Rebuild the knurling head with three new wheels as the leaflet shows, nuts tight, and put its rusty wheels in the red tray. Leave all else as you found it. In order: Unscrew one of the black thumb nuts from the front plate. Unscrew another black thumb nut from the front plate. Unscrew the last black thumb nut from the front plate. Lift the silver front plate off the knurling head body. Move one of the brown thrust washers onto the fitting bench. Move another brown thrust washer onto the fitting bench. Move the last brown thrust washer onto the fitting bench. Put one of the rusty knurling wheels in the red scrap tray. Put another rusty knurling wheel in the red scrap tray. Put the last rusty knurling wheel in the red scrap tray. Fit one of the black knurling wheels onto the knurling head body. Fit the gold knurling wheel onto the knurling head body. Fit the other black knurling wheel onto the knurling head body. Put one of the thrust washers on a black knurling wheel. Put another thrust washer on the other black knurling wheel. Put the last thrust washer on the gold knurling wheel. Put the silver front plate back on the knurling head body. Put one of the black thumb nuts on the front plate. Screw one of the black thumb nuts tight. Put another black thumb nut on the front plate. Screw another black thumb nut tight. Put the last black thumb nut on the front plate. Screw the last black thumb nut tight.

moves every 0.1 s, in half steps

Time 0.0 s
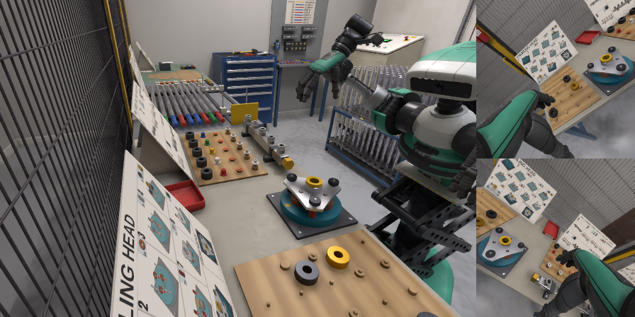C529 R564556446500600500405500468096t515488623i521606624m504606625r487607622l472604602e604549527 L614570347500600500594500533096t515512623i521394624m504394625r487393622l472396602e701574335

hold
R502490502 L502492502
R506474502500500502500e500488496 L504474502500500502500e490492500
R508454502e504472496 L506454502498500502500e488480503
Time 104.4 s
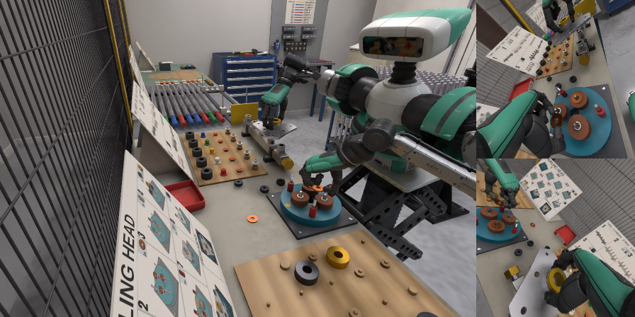C529 R532585460499600499430499429039t515520624i523573625m506574625r490543555l478542551e565557559 L550602382501600501580500439013t517473606i517433607m506456568r490459560l479460554e639578325

L394492465500476500500
L388496461498472500500
L386498459498470502500
L386504461498468502500t500497499i500503499
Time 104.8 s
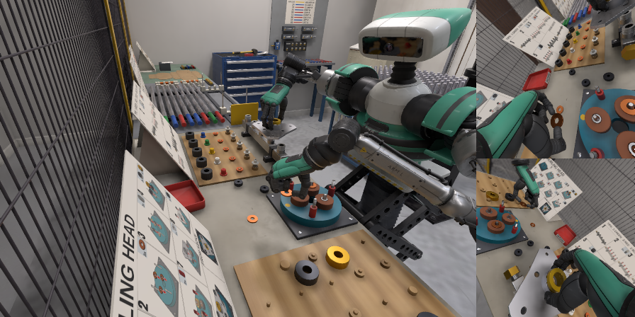C529 R532585460499600499430499429039t515520624i523573625m506574625r490543555l478542551e565557559 L528602375502600501590499456013t517473606i517433607m506456568r490459560l479460554e622582329

L390518461498468502500m500500499e433502529
L406544466498470502500i501504499m500500498r500499499l500499499
L429574473498472504500t501496499r500499498
L455594484500476504500m500500498l500499498
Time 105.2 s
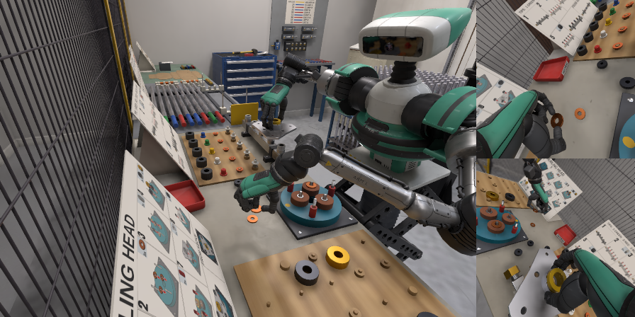C529 R532585460499600499430499429039t515520624i523573625m506574625r490543555l478542551e565556559 L511613369502600500597498474013t517473607i518434608m506456566r490458559l478459553e611584335

L478590491500482504500
L492574496498488502500r500500499
L498552498
L500532500t500498499i500502499
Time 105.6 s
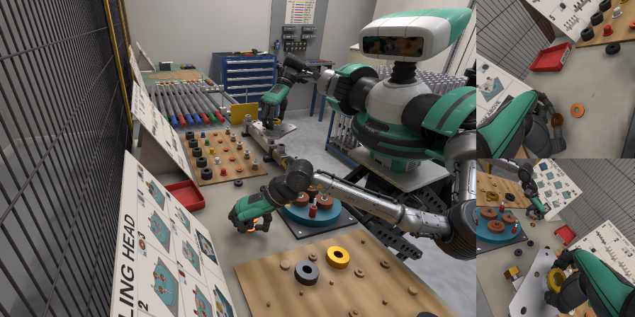C529 R532585460499600499430499429039t515520624i523573625m506574625r490543555l478542551e565556559 L509626368501600500598499481013t518473607i518434608m506456565r490458558l478459552e611590337

L500514500500498502500t499500500i500501500
Lt500501500i500499500
L502498500t500502500i500498500
Lt500503500i500497500m500500501r500500501l500500501
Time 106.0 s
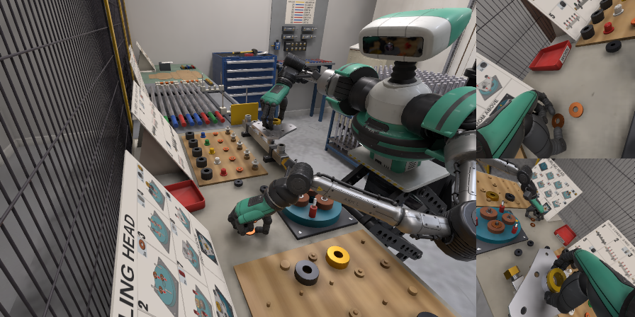C529 R532585460499600499430499429039t515520624i523573625m506574625r490543555l478542551e565556559 L509627369500600500598500482015t517475607i518432608m506456565r490458558l478459552e612591337

Lt499506500i499493500m500500504r500500503l501502502
Lm500500506r500501504l501502503
Lm500500506r500500504l501502503
Lm500500505r500499503l500501503
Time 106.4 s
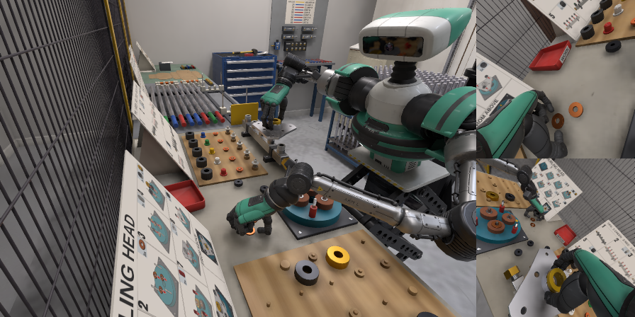C529 R532585460499600499430499429039t515520624i523573625m506574625r490543555l478542551e565556559 L509627369500600500598500482024t516480607i517426608m506456572r490458562l479461556e612591337

Lr500500502
Lr500500502l500500502
hold
Lr500501501l500500502
Lr500501501
hold
L500496500t500498500i500502500r500501501
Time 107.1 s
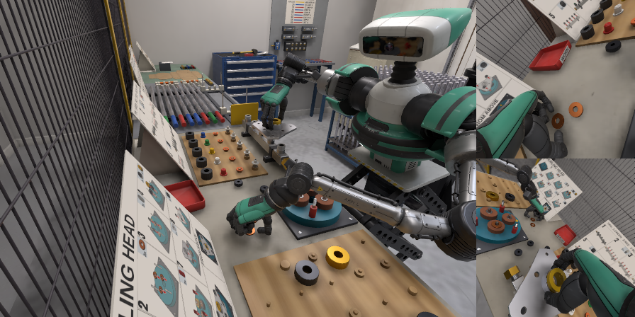C529 R532585460499600499430499429039t515520624i523573625m506574625r490543555l478542551e565556559 L509627368500600500598500482024t516480607i517426608m506456574r490459565l478462559e612591337

L500482500t500497499i500503499l500499500
L502462502500502500500t500499500i500502500
L506440504500506500500t500498500i500502500
L510424506500510500500t501500500i500500501
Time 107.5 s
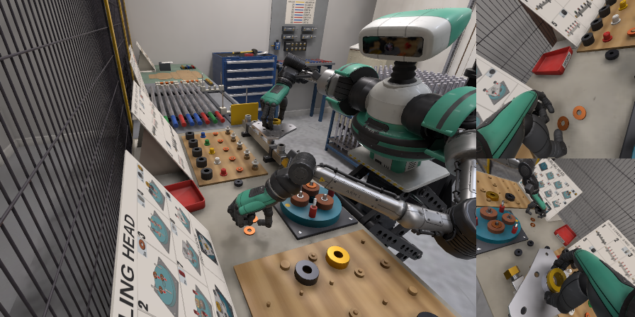C529 R532585460499600499430499429039t515520624i523573625m506574625r490543555l478542551e565556559 L509619369500600500598500480020t516478607i517429608m506456574r490460566l478461559e611589337

L521412513500516500500t500501500e495466488
L535412524500520498500t500501500i500499500e501464486
L556430539500524498500
L575454553500526498500
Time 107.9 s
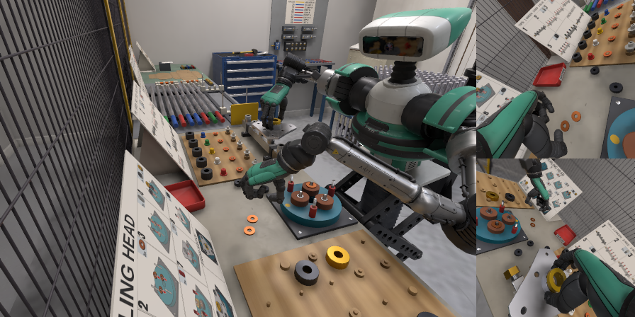C529 R532585460499600499430499429039t515520624i523573625m506574625r490543555l478542551e565556559 L517603375500600500594500466021t517478606i517428608m506456574r490460566l478461559e612583334

L587480560500528498500
L589494564500528500500
L591502566500528498500
L591504566502528498500
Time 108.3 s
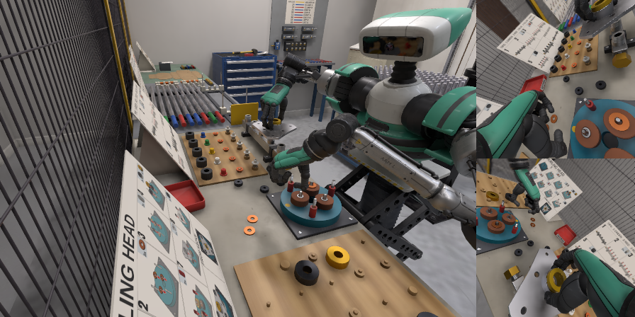C529 R532585460499600499430499429039t515520624i523573625m506574625r490543555l478542551e565556559 L535602387500600499586500449021t517478606i517428608m506456574r490460566l478461559e620583331

L589504564502526498500
L585506560502522498500
L575512553500518498500
L558518543500512498500
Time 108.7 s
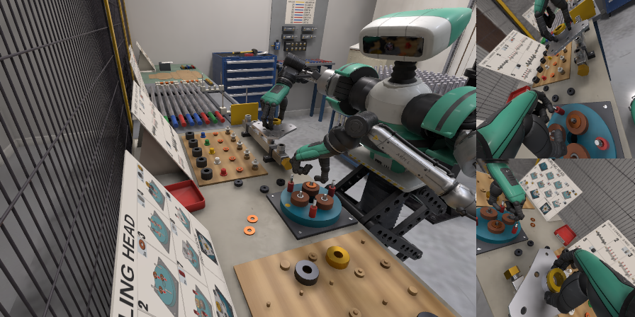C529 R532585460499600499430499429039t515520624i523573625m506574625r490543555l478542551e565556559 L551603398500600499578500437021t517478606i517428608m506456574r490460566l478461559e626584329

L535524526502508498500e518500495
L519526513
L506518504
hold
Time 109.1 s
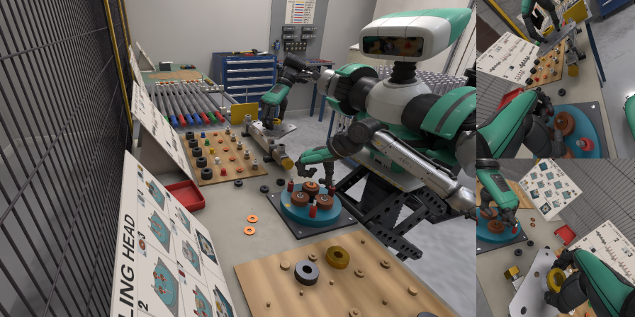C529 R532585460499600499430499429039t515520624i523573625m506574625r490543555l478542551e565556559 L554607401501600500576500435021t517478606i517428608m506456574r490460566l478461559e629584328

hold
hold
L500514500
L500526500
L500530502
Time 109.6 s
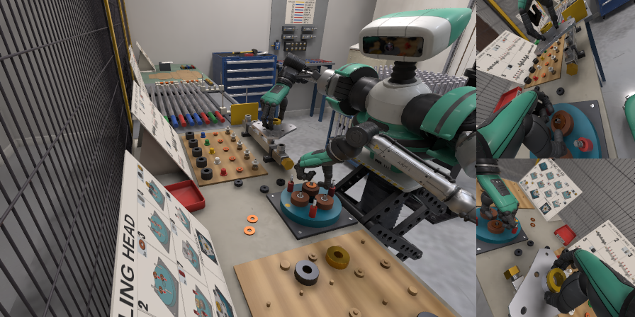C529 R532585460499600499430499429039t515520624i523573625m506574625r490543555l478542551e565556559 L554611401501600500576499435021t517478606i517428608m506456574r490460566l478461559e630585328

L500524502
L500514500
hold
hold
Lt500497500i500502501
